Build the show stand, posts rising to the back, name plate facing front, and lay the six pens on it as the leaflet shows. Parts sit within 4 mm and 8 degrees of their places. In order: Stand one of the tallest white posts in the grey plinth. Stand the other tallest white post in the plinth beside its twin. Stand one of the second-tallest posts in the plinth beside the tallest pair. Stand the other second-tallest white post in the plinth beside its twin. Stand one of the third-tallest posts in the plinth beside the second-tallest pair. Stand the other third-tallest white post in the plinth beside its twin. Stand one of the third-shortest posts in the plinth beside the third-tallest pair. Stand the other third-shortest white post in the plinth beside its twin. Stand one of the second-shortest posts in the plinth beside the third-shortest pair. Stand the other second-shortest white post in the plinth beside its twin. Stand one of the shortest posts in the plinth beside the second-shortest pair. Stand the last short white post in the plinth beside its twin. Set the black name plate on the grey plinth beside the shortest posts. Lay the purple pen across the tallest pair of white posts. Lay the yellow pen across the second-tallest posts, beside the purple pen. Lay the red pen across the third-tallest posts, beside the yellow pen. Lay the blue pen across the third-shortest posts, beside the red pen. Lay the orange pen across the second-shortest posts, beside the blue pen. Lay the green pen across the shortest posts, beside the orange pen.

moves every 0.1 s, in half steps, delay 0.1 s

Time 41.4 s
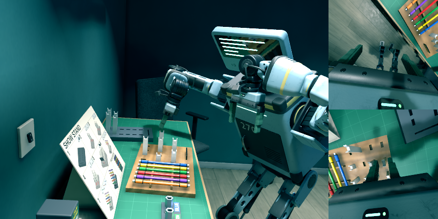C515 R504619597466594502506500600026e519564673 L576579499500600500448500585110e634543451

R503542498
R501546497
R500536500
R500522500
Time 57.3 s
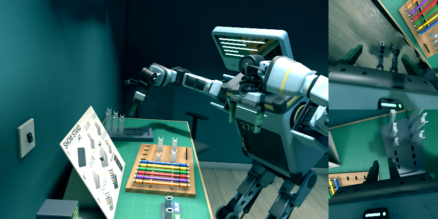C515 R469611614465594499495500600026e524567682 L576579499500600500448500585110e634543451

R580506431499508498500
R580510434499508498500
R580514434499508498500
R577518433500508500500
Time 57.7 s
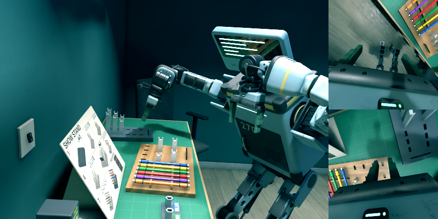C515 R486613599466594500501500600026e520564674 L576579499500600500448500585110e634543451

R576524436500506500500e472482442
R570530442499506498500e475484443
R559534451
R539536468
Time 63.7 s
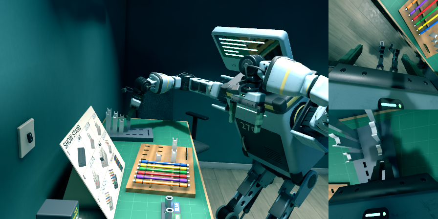C515 R457630651466594497490500599009e539578697 L576579499500600500448500585110e634543451

hold
hold
hold
R500506500
R500514500
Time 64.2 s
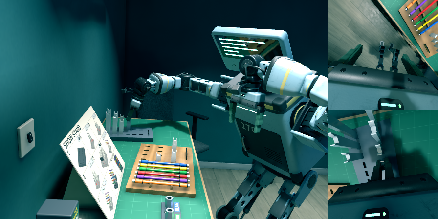C515 R457631651466594497490500599009e539578697 L576579499500600500448500585110e634543451

R500516500
R500514500
R500508500
hold
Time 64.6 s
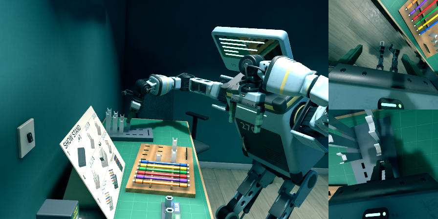C515 R457633651466594497490500599009e539578697 L576579499500600500448500585110e634543451

hold
R500502500500500500517
hold
hold
hold
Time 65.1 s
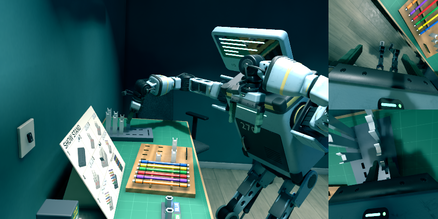C515 R457633651466594497490500599026e539578697 L576579499500600500448500585110e634543451

R500500500
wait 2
R500486500
R500472500
R500456500
R503448498
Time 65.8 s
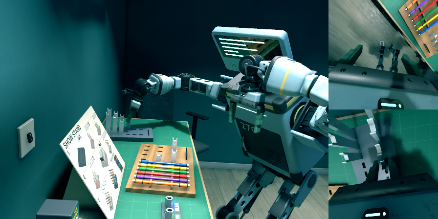C515 R457630651466594497490500599026e539578697 L576579499500600500448500585110e634543451

R513444487
R526444473
R544450453499502498500
R560462436500504496500
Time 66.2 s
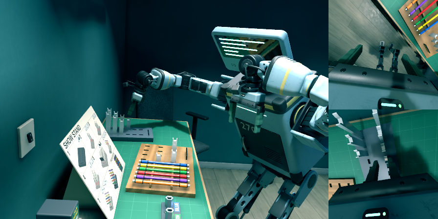C515 R461618647465594497490500599026e539577697 L576579499500600500448500585110e634543451

R568472427500506496500
R572480425500506496500
R573488424500506493500
R573494424500506493500
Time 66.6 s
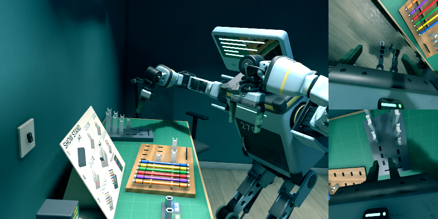C515 R476612631468595498494500600026e535575694 L576579499500600500448500585110e634543451

R574498421500506493500e470478469
R573500424500506493500e468476466
R572502422499506494500e465476460
R575506423499506494500e461476451
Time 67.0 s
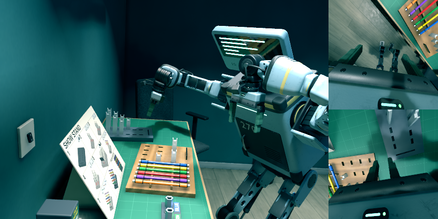C515 R491611615472596500499500600026e528570686 L576580499500600500448500585110e634543451

R573508424499506494500
R573514424500504493500
R572520422500504493500
R570524426499506494500e460482421
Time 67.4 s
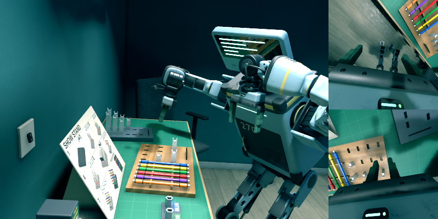C515 R507613598476597501503500600026e518565672 L576579499500600500448500585110e634543451

R565530433499504494500e467484424
R553534445498502497500
R536536462
R520532479
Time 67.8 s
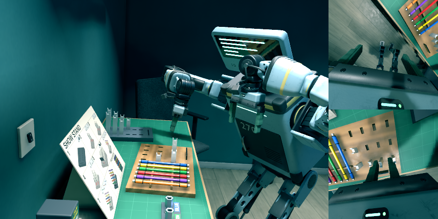C515 R520620585479598501506500600026e512564658 L576579499500600500448500585110e634543451

R507520491
hold
hold
hold
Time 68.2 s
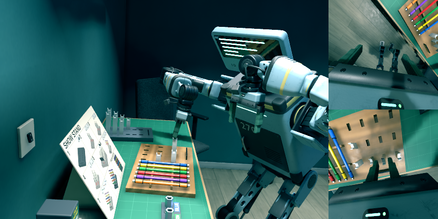C515 R521624583479598501506500600026e511565656 L576579499500600500448500585110e634543451

R500520500502500499500
R500540500
R500544500
R500534500501500502500
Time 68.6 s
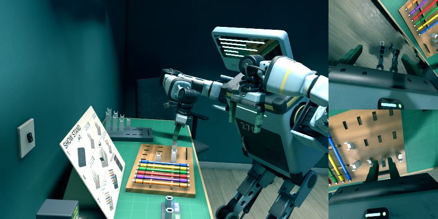C515 R521630583480598502506499600026e511568656 L576579499500600500448500585110e634543451

R500524500
R500514500
hold
hold
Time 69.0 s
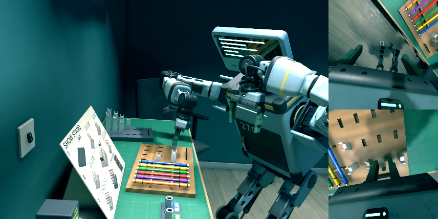C515 R521634583479598502506499600026e510570655 L576579499500600500448500585110e634543451

R500500500500500500474
hold
hold
hold
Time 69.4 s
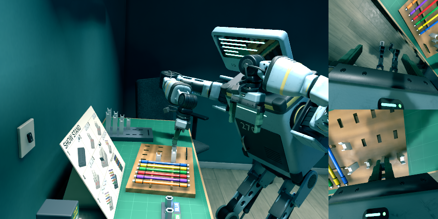C515 R521634583479598502506499600009e510570655 L576579499500600500448500585110e634543451

hold
hold
R500486500
R500472500e503478505
R500460500
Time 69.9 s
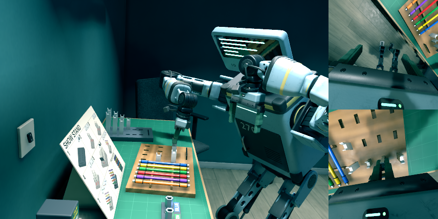C515 R521631583479598502506499600009e510568655 L576579499500600500448500585110e634543451

R498452504
R483444515
R467444531
R445456552500498500500
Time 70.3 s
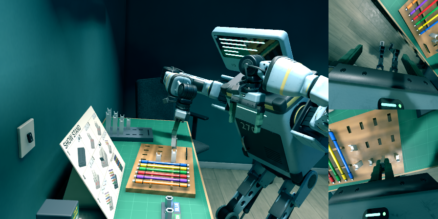C515 R518620586479598502506499600009e513564660 L576579498500600500448500585110e634543451

R425468565500494500500
R416482573500492500500
R416490573500492500500e539516570
R416496573501492502500
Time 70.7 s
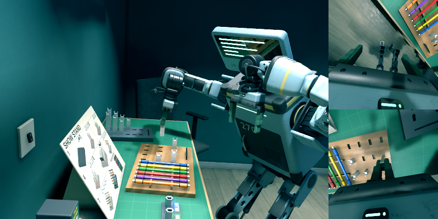C515 R499615603480598500500500600009e521568677 L576579499500600500448500585110e634543451

R413502573501492502500
R413510573501494502500
R411512569500494500500
R412518566500492500500
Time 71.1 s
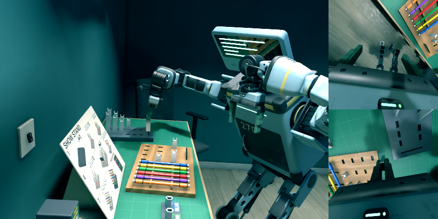C515 R482616617480598499495500600009e527572686 L576579499500600500448500585110e634543451

R412522564501492502500
R416530554501494502500
R423534543501496502500
R443534525
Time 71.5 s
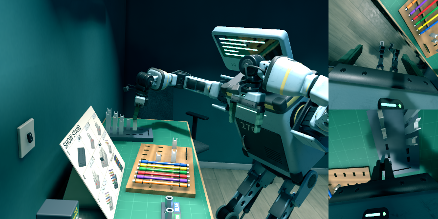C515 R465622629480598499491500600009e528574686 L576579499500600500448500585110e634543451

R462530511e491496489 Le498500501
R480518502
hold
hold
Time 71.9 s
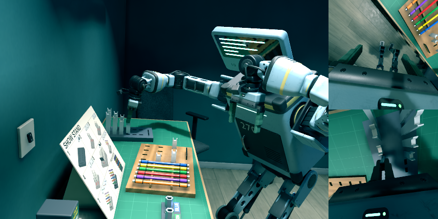C515 R460626631479598499490499600009e526573685 L576579499500600500448500585110e634543451

hold
hold
R497508499
R496514500499500498500
R496516500
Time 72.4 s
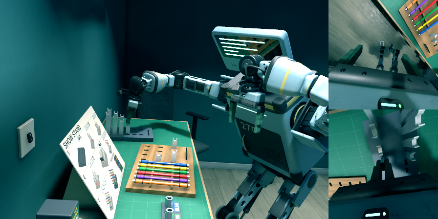C515 R459628631480598499490499600009e526574685 L576579499500600500448500585110e634543451

R498512501
R500512500
R500516500
hold
